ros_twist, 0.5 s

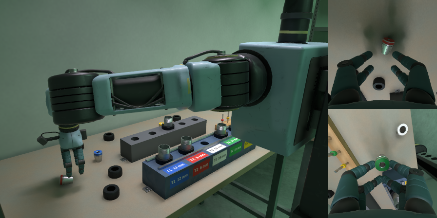R 344 -414 132, 0 0 -100, -94 35 0, 24, tips 19 -20 129, 19 20 130, -19 4 126, -19 -5 126. L 512 383 62, -1 0 -100, 98 -21 -1, 41, tips 19 29 131, 19 -29 131, -19 -29 131, -19 29 131. Base. Camera -198 625 490, 71 -63 -31, -66 -75 2

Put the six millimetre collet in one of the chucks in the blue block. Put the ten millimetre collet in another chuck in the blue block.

right_twist: {linear: {x: -0.001, y: 0.224, z: 0.075}, angular: {x: 0.00, y: 0.00, z: 0.00}}
right_gripper: {position: 0.009}
right_thumb: {thumb_x: 0.000, thumb_y: 0.000, thumb_z: 0.000}
right_index: {index_x: 0.000, index_y: 0.000, index_z: 0.000}
right_middle: {middle_x: 0.000, middle_y: 0.000, middle_z: 0.000}
right_ring: {ring_x: 0.000, ring_y: 0.000, ring_z: 0.000}
left_twist: {linear: {x: 0.016, y: 0.017, z: 0.001}, angular: {x: -0.01, y: 0.00, z: -0.33}}
left_gripper: {position: 0.041}
left_thumb: {thumb_x: 0.000, thumb_y: 0.000, thumb_z: 0.000}
left_index: {index_x: 0.000, index_y: 0.000, index_z: 0.000}
left_middle: {middle_x: 0.000, middle_y: 0.000, middle_z: 0.000}
left_ring: {ring_x: 0.000, ring_y: 0.000, ring_z: 0.000}
cmd_vel: {linear: {x: 0.000, y: 0.000}, angular: {z: 0.000}}
